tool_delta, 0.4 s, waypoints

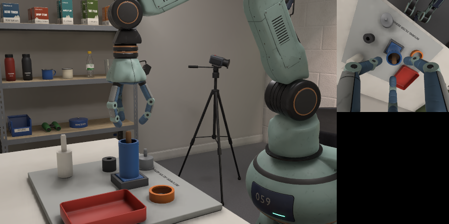R -101 183 848, 0 100 1, 51 0 -86, 55, tips 0 -36 147, 31 18 146, -31 18 147. Base. Camera 367, 0 19 98, 100 0 0

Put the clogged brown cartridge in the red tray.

R500504502500500499501t500500500i500500500m500500500 B499500500
